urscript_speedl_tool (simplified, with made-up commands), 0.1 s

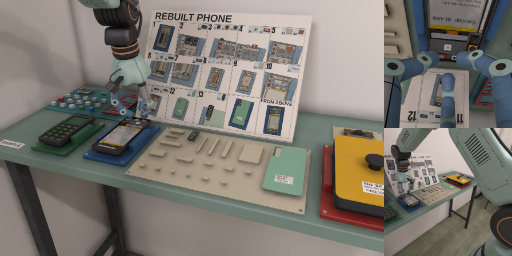R -143 343 723, 5 99 13, -70 -6 71, 26, tips 0 -21 147, 18 10 146, -18 11 147. Camera 397, -1 48 88, 100 2 0

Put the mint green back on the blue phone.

speedl(in_tool([-0.018, -0.045, -0.025, 0.00, 0.00, 0.00]), a=5)
rq_move(169)
set_thumb([0.000, -0.120, 0.000])
set_index([0.110, 0.060, 0.000])
set_middle([-0.100, 0.060, 0.000])
